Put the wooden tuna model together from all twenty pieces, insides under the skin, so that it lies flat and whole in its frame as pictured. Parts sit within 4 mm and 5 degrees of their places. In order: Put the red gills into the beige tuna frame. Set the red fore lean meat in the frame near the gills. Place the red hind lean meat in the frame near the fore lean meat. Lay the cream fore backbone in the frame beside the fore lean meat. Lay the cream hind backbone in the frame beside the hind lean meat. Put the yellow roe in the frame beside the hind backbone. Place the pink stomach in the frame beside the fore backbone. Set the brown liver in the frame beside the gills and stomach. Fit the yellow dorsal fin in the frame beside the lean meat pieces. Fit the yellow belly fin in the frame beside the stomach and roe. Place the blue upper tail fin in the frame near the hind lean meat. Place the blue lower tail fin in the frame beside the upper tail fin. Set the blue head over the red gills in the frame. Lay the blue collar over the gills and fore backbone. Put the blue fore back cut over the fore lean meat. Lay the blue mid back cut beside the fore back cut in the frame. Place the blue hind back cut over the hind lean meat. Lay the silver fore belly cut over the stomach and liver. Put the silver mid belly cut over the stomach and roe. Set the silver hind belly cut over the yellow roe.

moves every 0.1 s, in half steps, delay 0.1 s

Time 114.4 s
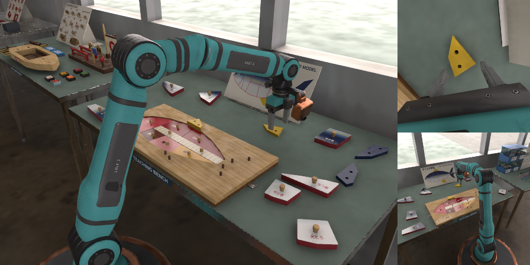C530 R572660537500600500580500561072

R498528499
R496518498
hold
hold
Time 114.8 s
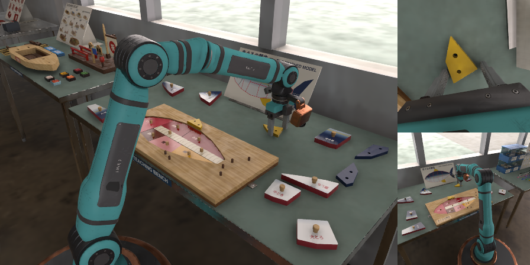C530 R572666536500600500580500561072

R497498501
R497496501500502500460
R497496501500500500460
R498496499500500500460
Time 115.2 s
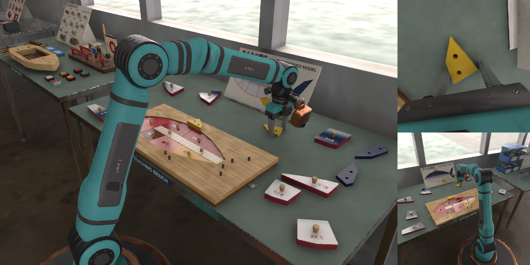C530 R572666537500600500580500560059

R498496499500500500490
R498498499500500500490
R498498499500500500490
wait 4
R498486499
R498474499
R498452499
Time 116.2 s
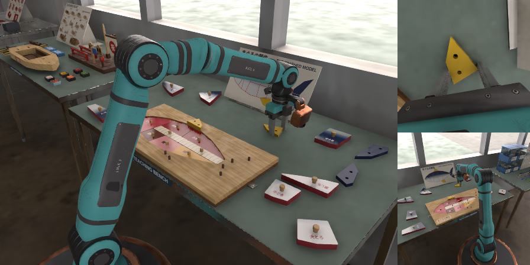C530 R572665537500600500580500560059

R496438498
R485436494
R469444486500502500500
R438456471
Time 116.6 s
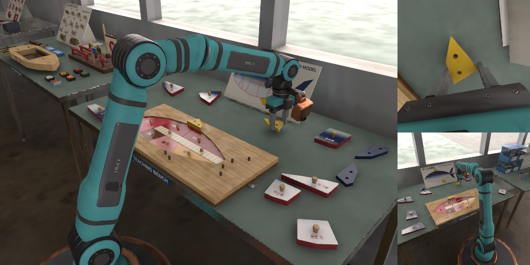C530 R571657536500600500580500560059

R409468454500504500500
R378478439500504500500
R359486428500506500500
R346492422500506500500
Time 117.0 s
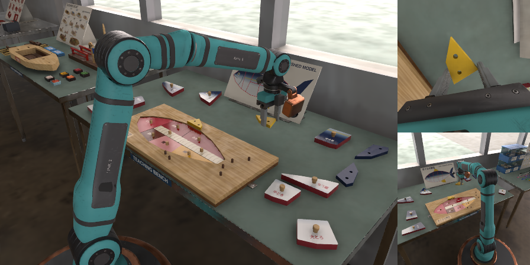C530 R560653531500600500581500559059

R341496418498506499500
R340498417498506499500
R339498419500506500500
R337498418499506502500
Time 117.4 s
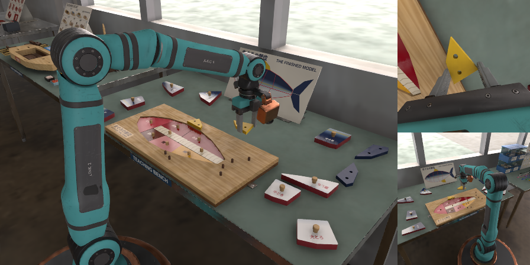C530 R536652518501600500583499556059

R337498418499506502500
R340498417
R340498417499506502500
R340496417
